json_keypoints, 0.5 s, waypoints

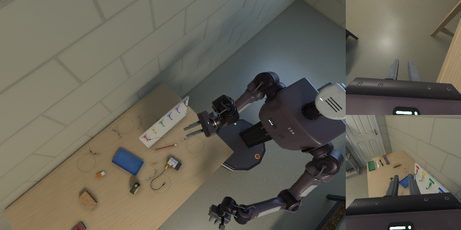R 557 -195 1294, 93 -16 -34, -17 -98 0, 22. L 634 274 926, 46 33 -83, 59 -81 0, 22. Base. Camera 705 -61 2186, -14 -26 -96, -87 49 -1
{"right": {"points": [446.3, -175.2, 1335.4, 560.9, -174.1, 1294.2, 553.6, -215.6, 1294.4]}, "left": {"points": [579.6, 234.9, 1025.0, 646.7, 257.1, 925.7, 622.2, 291.0, 925.6]}, "base": [0.0, 0.0, 0.000]}

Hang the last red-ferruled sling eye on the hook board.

{"right": {"points": [446.3, -172.0, 1336.0, 560.9, -172.4, 1294.7, 553.0, -213.8, 1294.7]}, "left": {"points": [579.5, 236.0, 1024.7, 646.6, 258.2, 925.5, 622.1, 292.1, 925.3]}, "base": [1.1, -4.5, -0.042]}
